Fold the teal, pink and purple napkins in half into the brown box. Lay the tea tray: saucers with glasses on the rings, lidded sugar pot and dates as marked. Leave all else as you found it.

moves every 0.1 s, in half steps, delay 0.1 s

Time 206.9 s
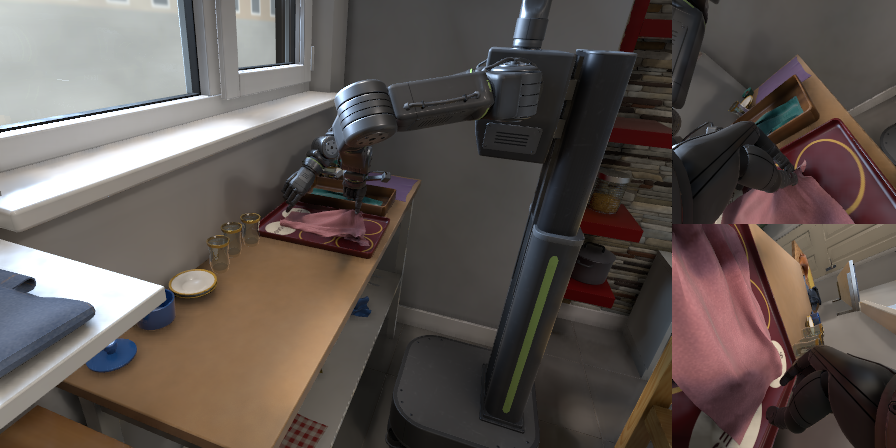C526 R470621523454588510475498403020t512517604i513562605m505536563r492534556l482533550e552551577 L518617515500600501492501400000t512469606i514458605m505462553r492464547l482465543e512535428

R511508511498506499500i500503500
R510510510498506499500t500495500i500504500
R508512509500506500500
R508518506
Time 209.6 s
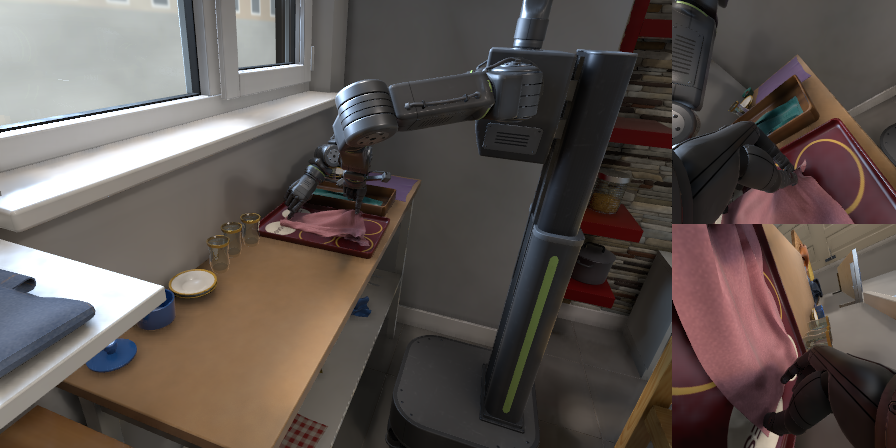C526 R471628525456589512470497405024t511513605i513562605m505536563r492534556l482533550e553555577 L518617515500600501492501400000t512469606i514458605m505462553r492464547l482465543e512535428

Rt502505500i500495500
Rt502505500i500495500
Rt502506500i500495500
Ri500495500
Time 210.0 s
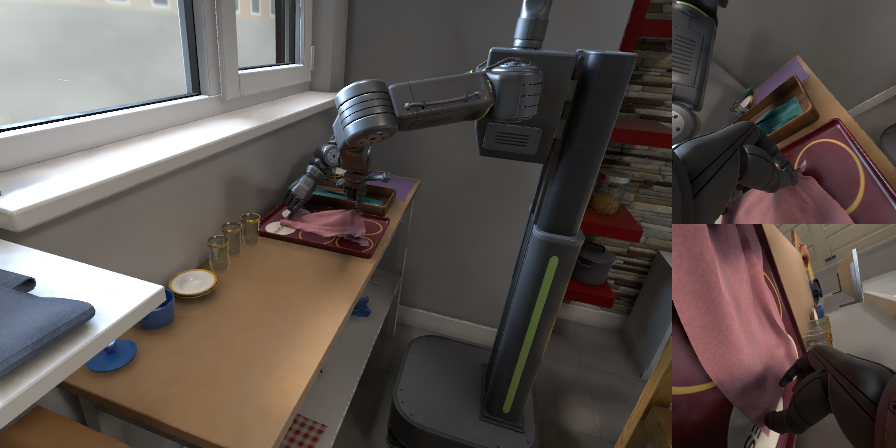C526 R471628525455589512470497405020t510514605i513557605m505536563r492534556l482533550e553555576 L518617515500600501492501400000t512469606i514458605m505462553r492464547l482465543e512535428

Rt502507500i500495500
Rt502507500i500494500
R504502501t503507500i501494500
Rt502507500i501493500
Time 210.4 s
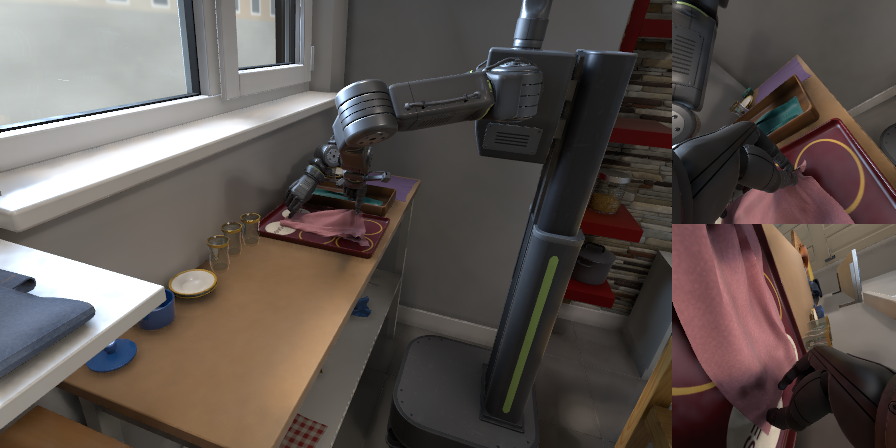C526 R471627525455589511470497405012t511520605i513553606m505536563r492534556l482533550e553555576 L518617515500600501492501400000t512469606i514458605m505462553r492464547l482465543e512535428

R503504502t502507499i501492499
Rt502507500i501491499
R503504502t501506500i501490499
R505504504t501505500i502490498
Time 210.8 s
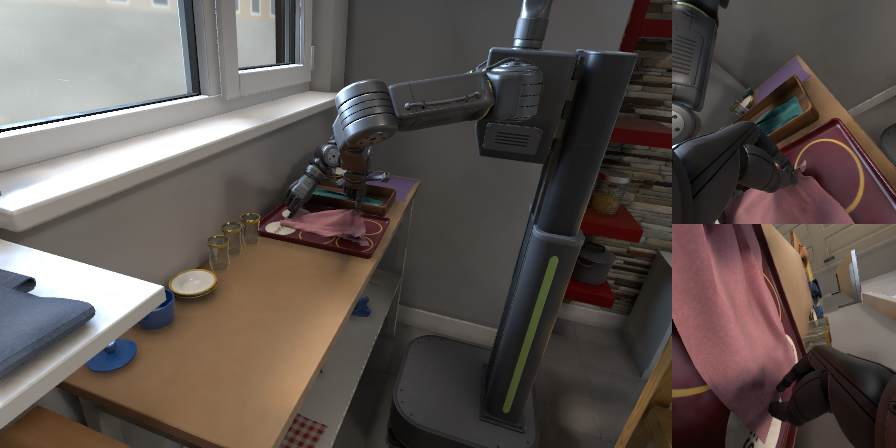C526 R471627525455589511470497405002t512527605i513548607m505536563r492534556l482533550e553555576 L518617515500600501493501400000t512469606i514458605m505462553r492464547l482465543e512535428

Rt501506500i502490498
R504502501t502506500
Rt501506500
Rt502508499
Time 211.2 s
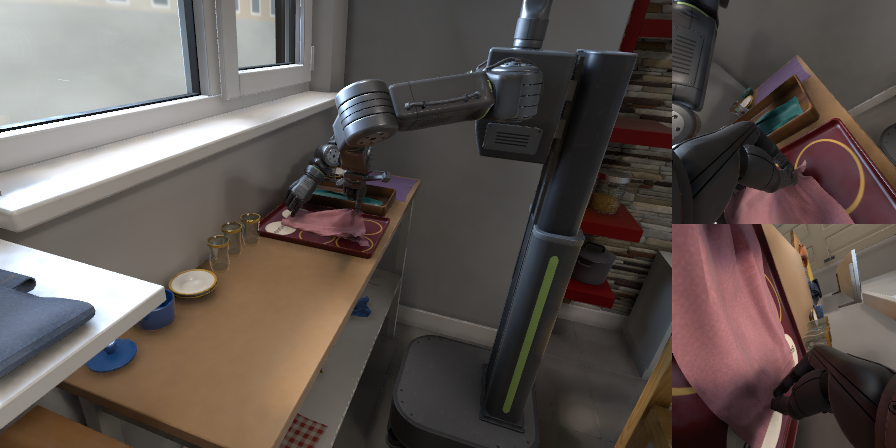C526 R471627525455589511470497405000t511531605i515541605m505536563r492534556l482533550e553555577 L518617515500600501492501400000t512469606i514458605m505462553r492464547l482465543e512535428

Rt502508499
Rt502509499
hold
R504504501t502508497i500497499
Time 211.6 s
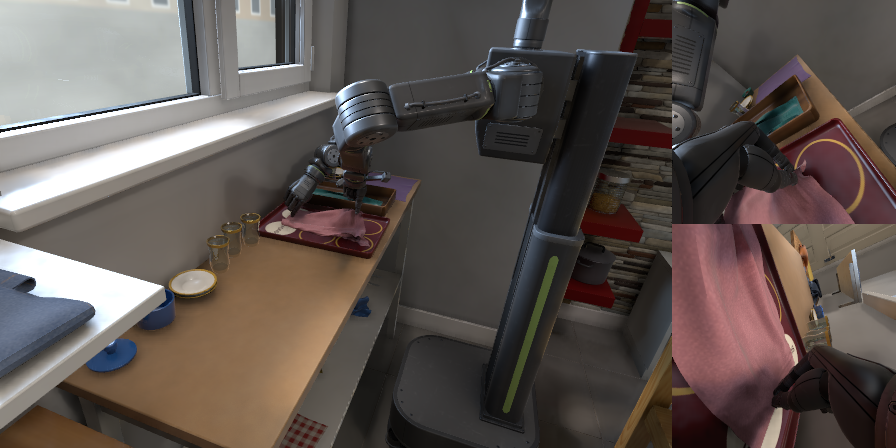C526 R471627525455589511470497405000t511534606i515542605m505536563r492534556l482533550e553555577 L518617515500600501492501400000t512469606i514458605m505462553r492464547l482465543e512535428

Rt503516495i502489496m500500498r500500498l501500498
Rt504523491i503483492m500500497
Rt504523491i502482491r500500497l501500498
R504504501t505522492i501482491m500500497l501500498
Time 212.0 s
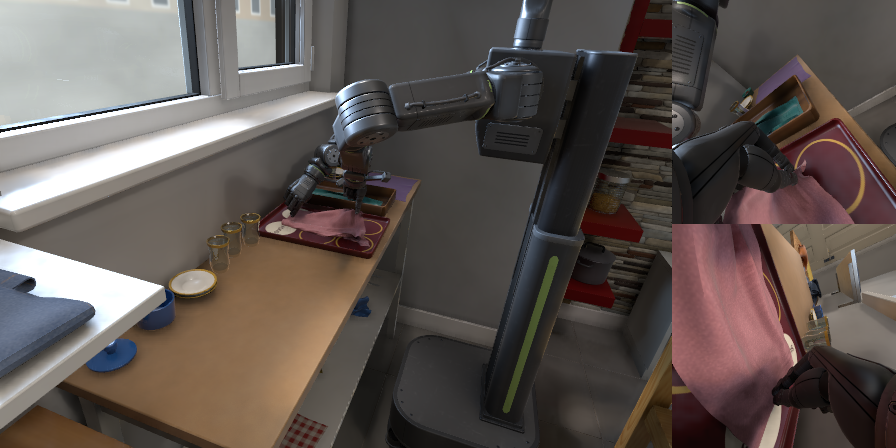C526 R471627525455589511470497405000t508540604i516539604m505537560r492534554l483533548e553555577 L518617515500600501493501400000t512469606i514458605m505462553r492464547l482465543e512535428

R503502502r500500498l500500498
Rm500500497r500500498l500500498
Rt508521492i503484492m500500497r500500498l500500498
Ri503484491r500500498l500500498
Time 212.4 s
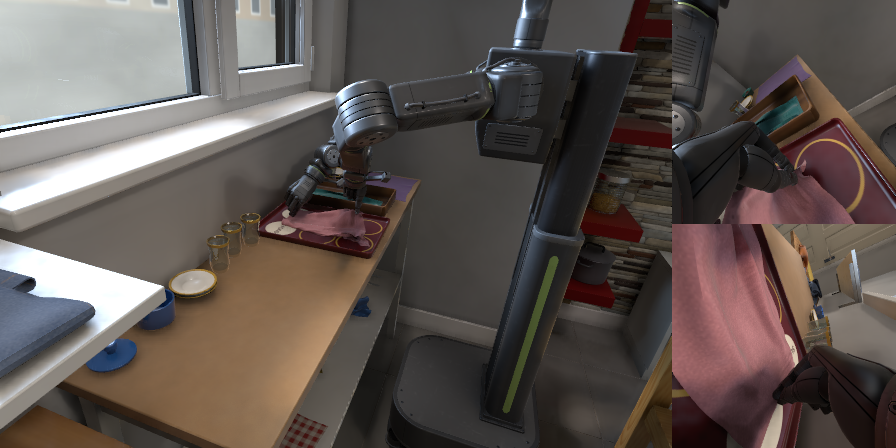C526 R471628525455589511470497405000t507540604i515538604m505540558r492534550l482533545e553555576 L518617515500600501492501400000t512469606i514458605m505462553r492464547l482465543e512535428

Ri503483491m500500497r500500498
Rr500500498l500501498
Rr500501498
hold
Rl500501499
Rr499501499
hold
Rl500501500
Rr500501499
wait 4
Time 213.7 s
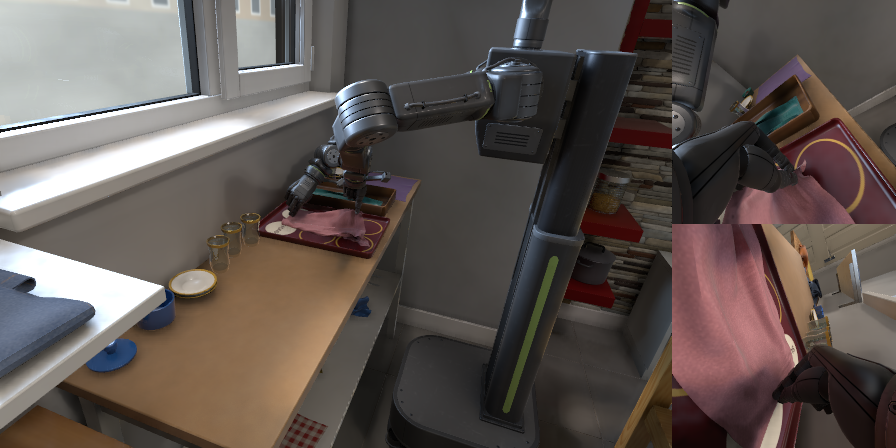C526 R471628525455589511470497405000t507541604i515538604m505540557r492536547l482535543e553555576 L518617515500600501492501400000t512469606i514458605m505462553r492464547l482465543e512535428

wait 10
Rm500500498
R507496501t507516494i502486493m500499499r500500501l500499501
R510488500t507509497i501493497m500498501r500498502
R514478498t506495501i499505501m500496504r500497505l501497504
R517470498498502499500i499504501r500499505l500499504 L506498499
R520472498498504493500t505493500i498507501m500499503r500500504l500499503 L510500497500502500500
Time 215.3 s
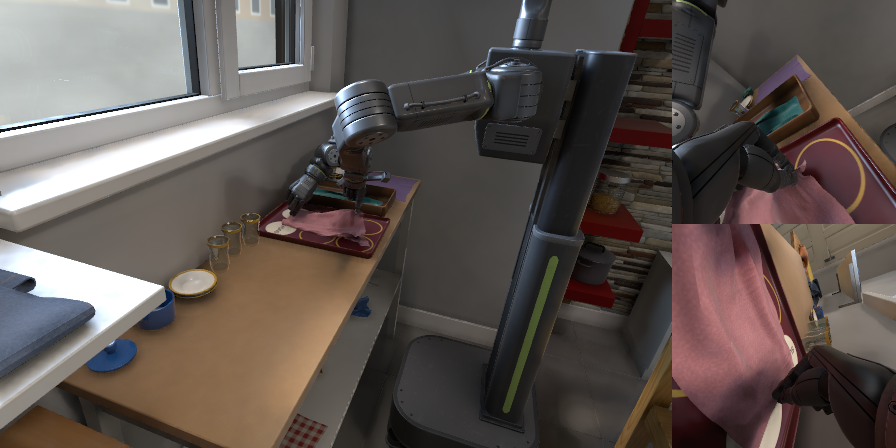C526 R472626525456589511470497405000t507538604i515540604m505537561r492534551l482533546e553553579 L518617515500600501492501400000t512469606i514458605m505462553r492464547l482465543e512535428

R520476500494506488500t506496500i499506501m500500502r500500502 L513502493500506500500
R520484503494508482500t505491501i498511502r500500502l501500501 L517504491500508500500
R520486503492510478500t504496501i499505501l501500501 L519502489500510500500
R520490503490512477500t501493500i499507500r500500502l500500501 L521504489500510500500
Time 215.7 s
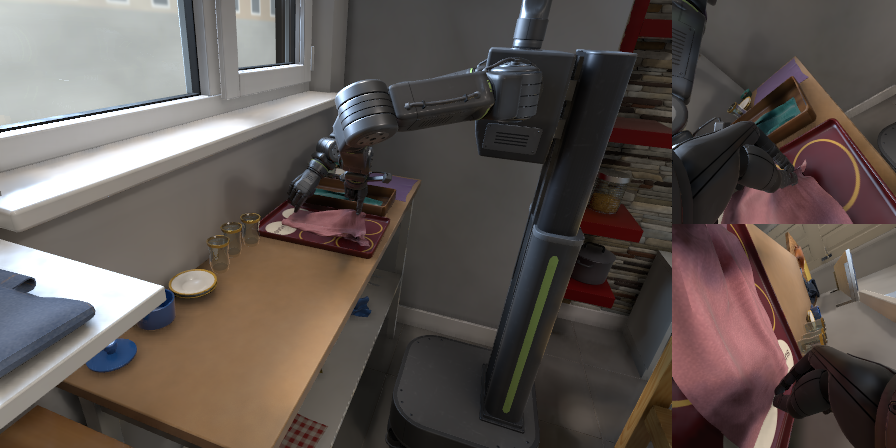C526 R475623525461592510467497406000t512531604i514548606m505537562r492534554l482533548e553550581 L520617514500600501490501401000t512469606i514458605m505462553r492464547l482465543e512535427

R520492503490512477500t501498500i500502500l500500501 L521504489500510500500
R519492505488512476500t500493500i499507500l500500502 L521504489498510499500
R519492505490512477500t500498500i499503500 L521502489498512499500
R519492505491512475500t500493500i499507500 L521502489498512499500
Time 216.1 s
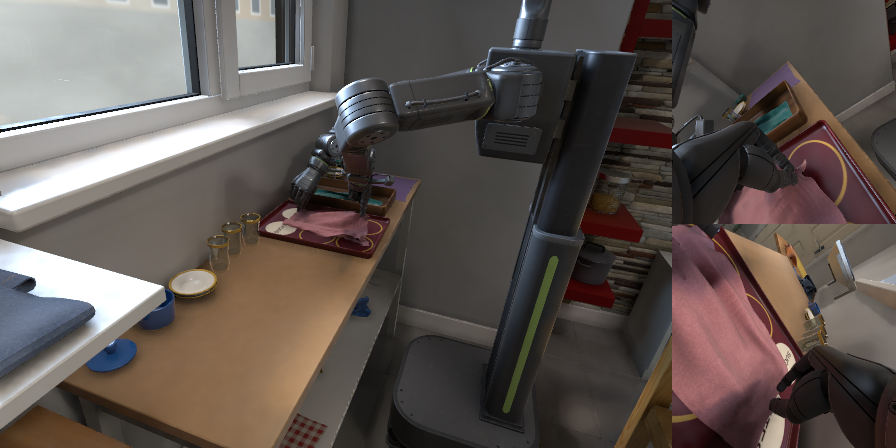C526 R478622526475597507459496409007t512525604i513553605m505537563r492534555l482533550e553550582 L523618512500600501484501401000t512469606i514458605m505462553r492464547l482465543e512534427

R518492504491512475500t501498500i500502500 L523502487500512500500
R518492504488512476500t500493500i500507500 L523504487499512502500e502502494
R518492504490512477500t500498500i500502500 L521504486499510502500e505508491
R516494505490510480500t500494500i500507500 L519504489499510502500e505510491
